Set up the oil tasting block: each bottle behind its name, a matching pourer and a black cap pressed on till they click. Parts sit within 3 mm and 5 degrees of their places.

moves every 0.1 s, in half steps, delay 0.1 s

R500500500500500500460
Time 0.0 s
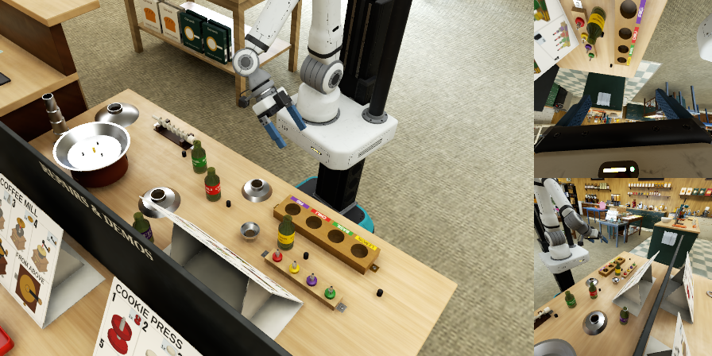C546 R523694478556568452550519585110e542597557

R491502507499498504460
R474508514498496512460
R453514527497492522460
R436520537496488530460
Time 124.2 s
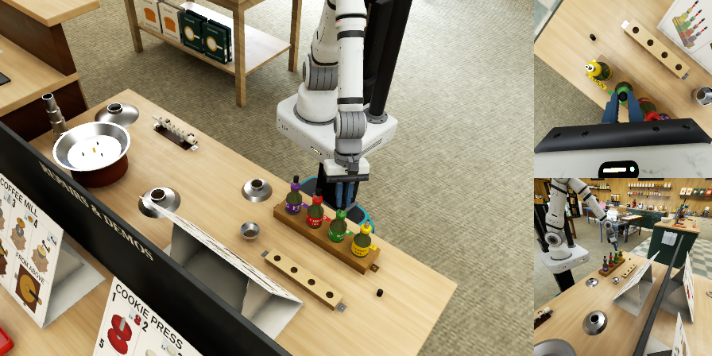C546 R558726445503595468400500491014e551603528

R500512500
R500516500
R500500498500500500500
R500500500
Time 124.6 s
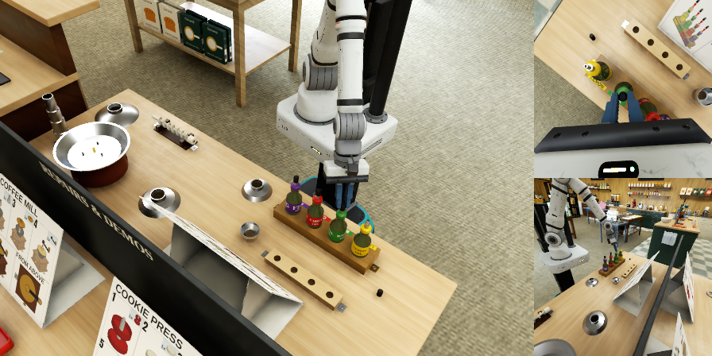C546 R558727445503594467400500491014e551604527

hold
hold
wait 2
R500500500502500500510
R500500500502502500509
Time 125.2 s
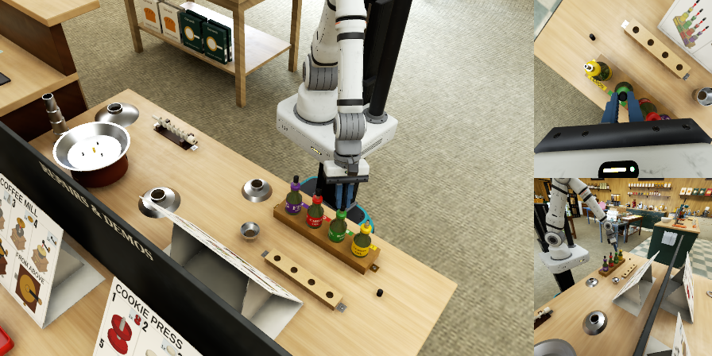C546 R558727445503595468400500491014e551604527

hold
hold
R500500500500500500507
R500486500
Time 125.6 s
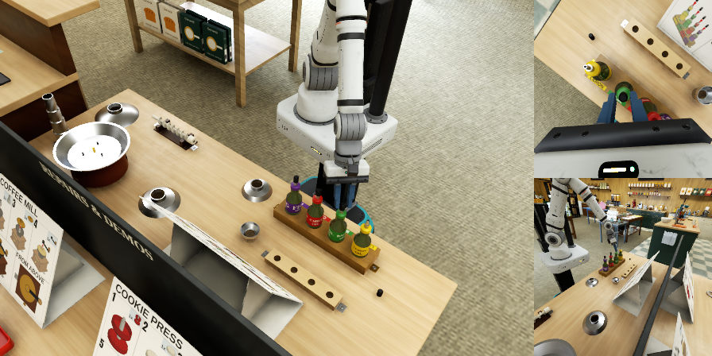C546 R558727445503595468400500492023e552604527

R500464498500502500500
R503454482500504502500
R506464458500508502500
R514492431500510500500
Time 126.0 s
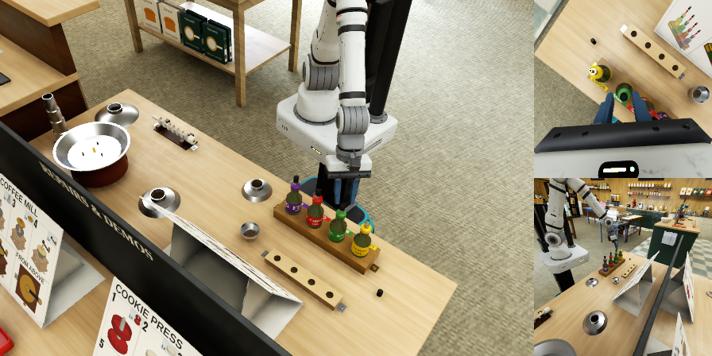C546 R559720443502595468400500494030e552602530

R523520414498512500500
R532542408498512502500
R540554409498512502500
R545562418498512500500
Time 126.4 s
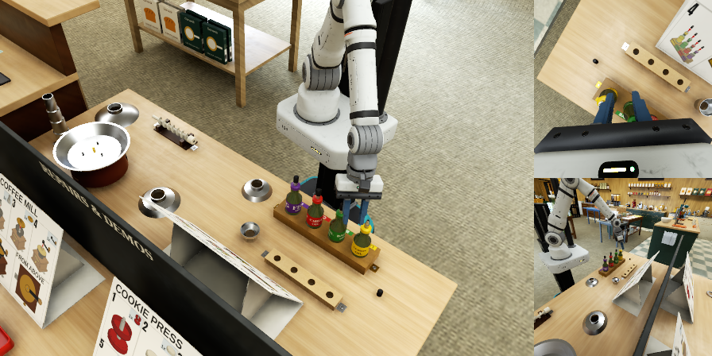C546 R564725427499595468400499502030e554608518

R550568424496510499500
R555572431496510499500
R558576438498510500500
R556580448498510500500
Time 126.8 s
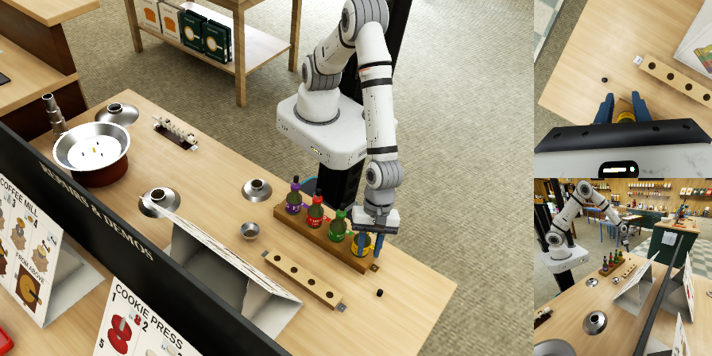C546 R574739412496594467400500510030e561620501

R551582457498510502500
R541574470498508502500
R525560483498506500500
R511536494
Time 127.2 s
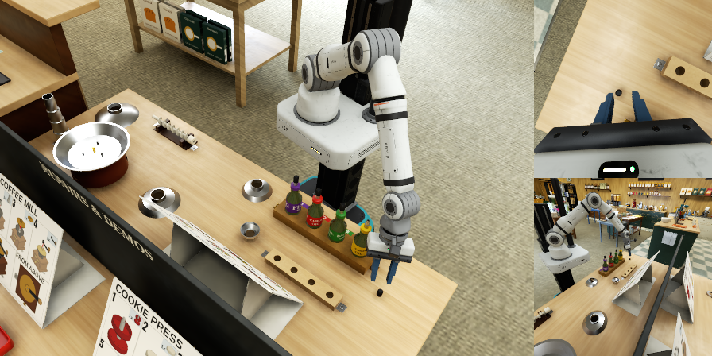C546 R584754404493594467401499516030e569634488

R502516498498502500500
hold
hold
R500498500
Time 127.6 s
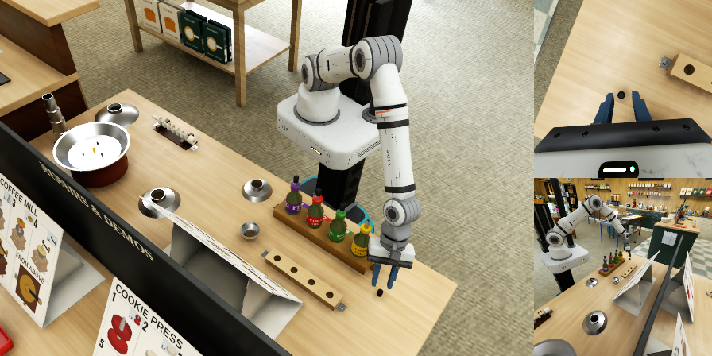C546 R584758403493594466402499517030e570637486

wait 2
R502508500
R508520503498498498500
R510532503
R506534503
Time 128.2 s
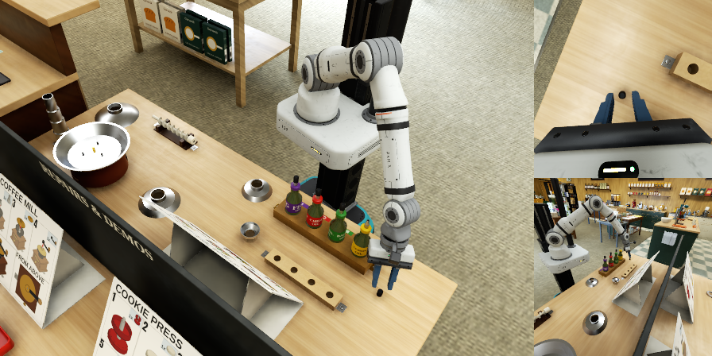C546 R585760404494594466401500517030e570638486

R502532502500498500500
R502528500
R500520500
R500512500
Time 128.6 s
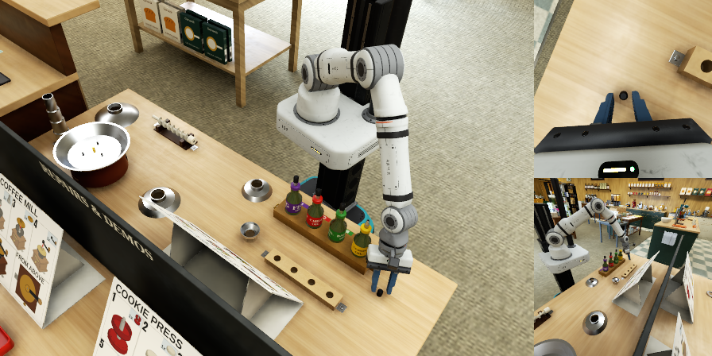C546 R586766404495594465401500516030e571642483

hold
hold
R500498500498500500470
hold
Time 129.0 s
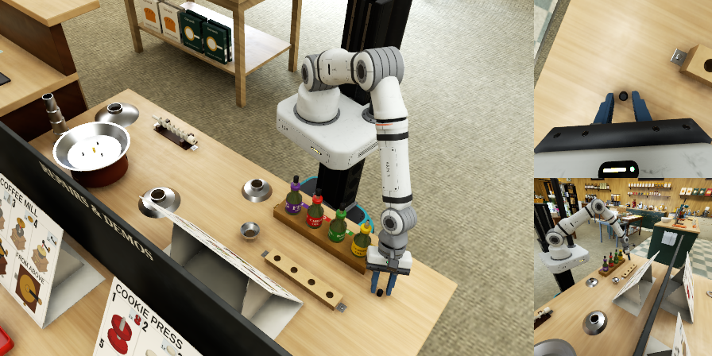C546 R586767404495594465401500516030e571643483

R500498500500500500500
hold
R500500500
hold
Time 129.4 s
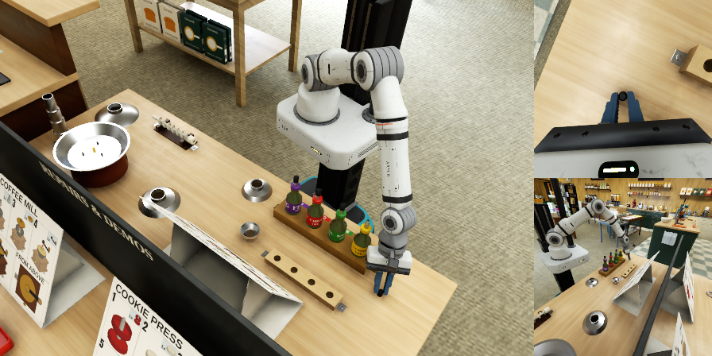C546 R586767404495594465401500516014e571643483

hold
R500486500
R500466500
R499434504500496500500
R497412510500490500500
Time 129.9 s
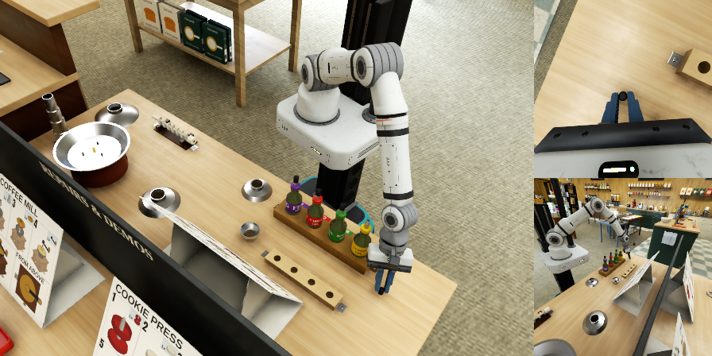C546 R586763404495594465401500515014e571641484

R493396519500484500500
R487396530500480500500
R483400546500480500500
R480404556502480500500
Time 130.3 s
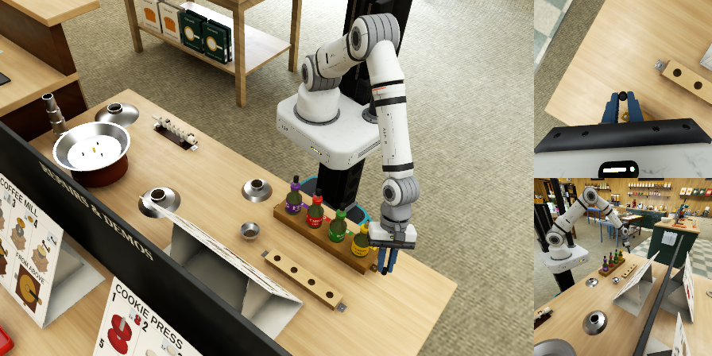C546 R584743408499593464400500504014e567628494

R476410565502480500500
R473418571502480500500
R470432576500482500500
R468444576500484500500
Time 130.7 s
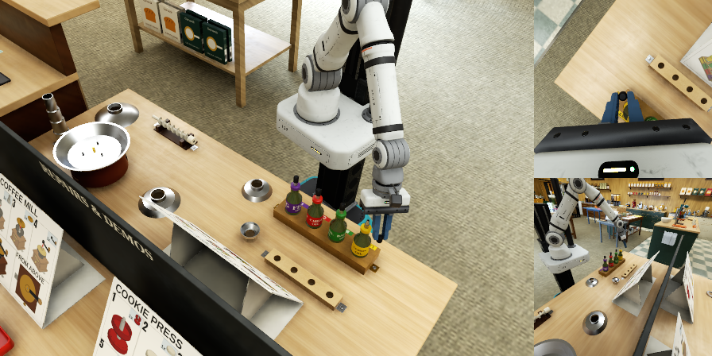C546 R579725422504593464400500490014e561613510

R474468563502488500500
R484494542502490500500
R493510521
R497508508
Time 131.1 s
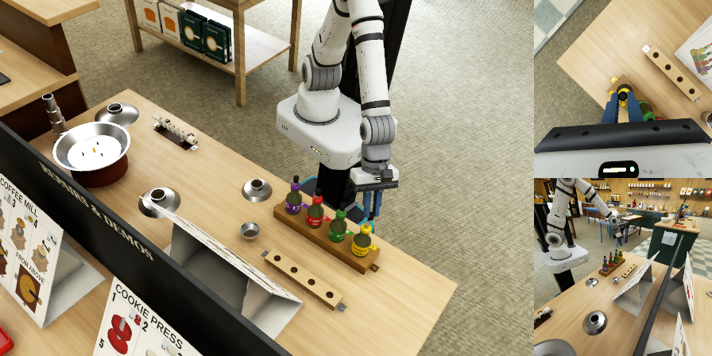C546 R574720433506593465402500482014e557606523

hold
hold
hold
R500502500
R500506498
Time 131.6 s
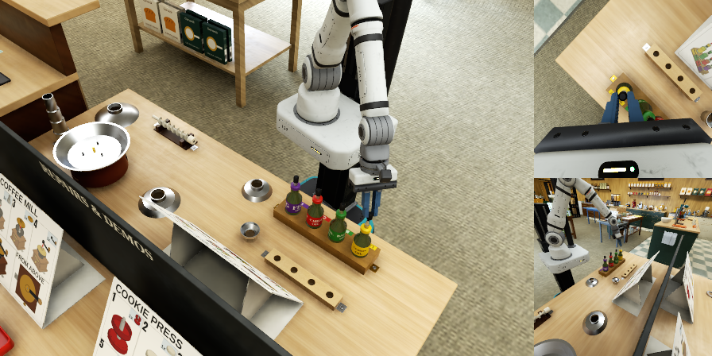C546 R574721433506593465402500482014e557606523

R498510498
R498512498
R500512500
R500512500
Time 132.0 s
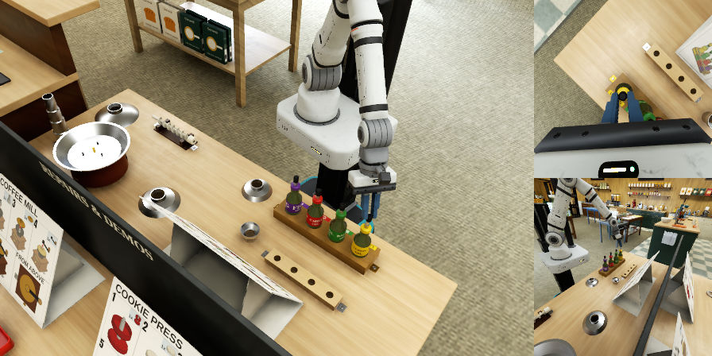C546 R574723433506593465402500482014e557606521

R500512500
R500512500
R500512500
R500512500
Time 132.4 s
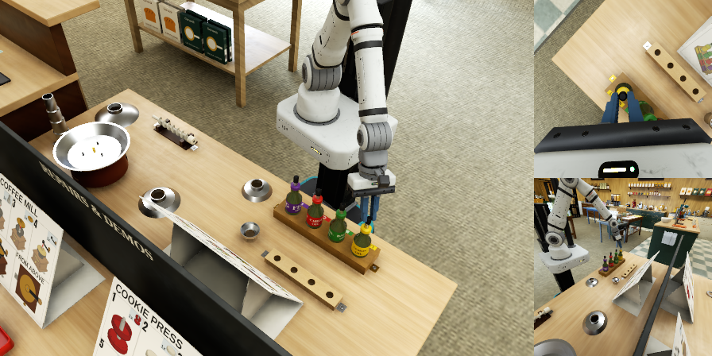C546 R574725433506594465402500482014e557607520

R500512500
R500512500
R500514502
R500518500
